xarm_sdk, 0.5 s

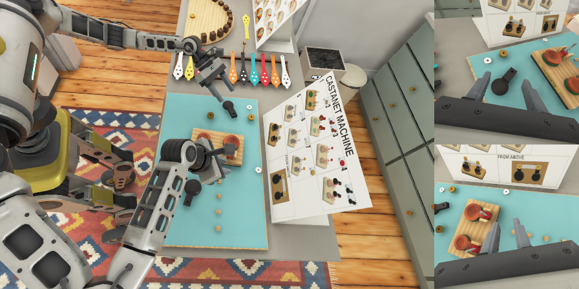R 497 -206 139, 59 7 -80, 11 -99 0, 26. L 590 106 80, 50 -64 -58, -79 -62 0, 61. Base. Camera 367 -435 745, 18 44 -88, 97 -24 8
right.set_servo_cartesian([496.5, -206.0, 138.8, -179.7, -36.6, 6.1])
right.set_gripper_position(200)
left.set_servo_cartesian([590.3, 105.7, 80.4, 179.6, -54.8, -51.5])
left.set_gripper_position(469)
base.move(0.0, 0.0, 0.0)

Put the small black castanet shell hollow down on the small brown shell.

right.set_servo_cartesian([515.3, -255.2, 150.8, -180.0, -54.9, 19.8])
left.set_servo_cartesian([595.7, 107.2, 59.4, 180.0, -55.0, -50.7])
base.move(0.2, 0.0, 0.0)
